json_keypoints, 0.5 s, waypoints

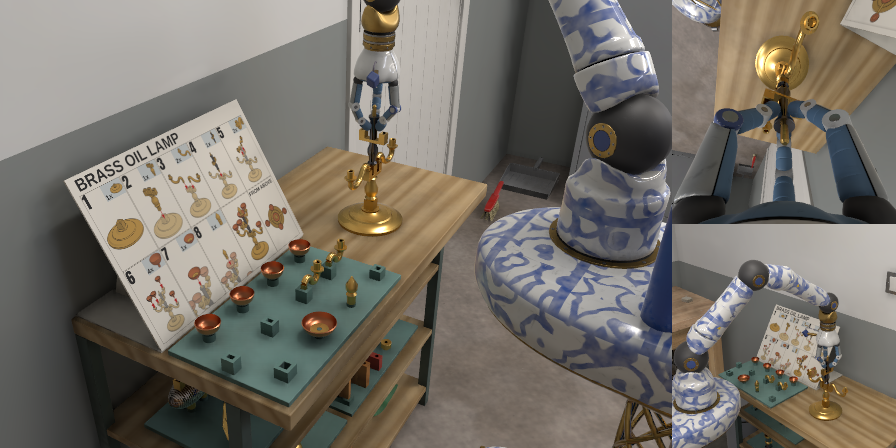R 556 -121 222, 2 0 -100, 100 -3 2, 12, tips 0 -13 146, 12 7 147, -13 8 146. Base. Camera -131 945 712, 51 -70 -49, -80 -59 1
{"arm": {"points": [553.0, -121.4, 342.2, 539.5, -120.8, 221.8, 571.6, -121.7, 222.5], "thumb": [0.0, -13.3, 146.3], "index": [11.6, 6.8, 146.8], "middle": [-13.2, 7.7, 146.1]}, "base": [0.0, 0.0, 0.000]}

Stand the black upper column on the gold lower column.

{"arm": {"points": [552.2, -121.1, 363.4, 529.2, -120.0, 243.0, 579.7, -121.8, 243.9], "thumb": [0.0, -23.4, 146.4], "index": [20.5, 11.5, 146.9], "middle": [-20.9, 12.2, 146.2]}, "base": [0.1, 0.0, 0.000]}
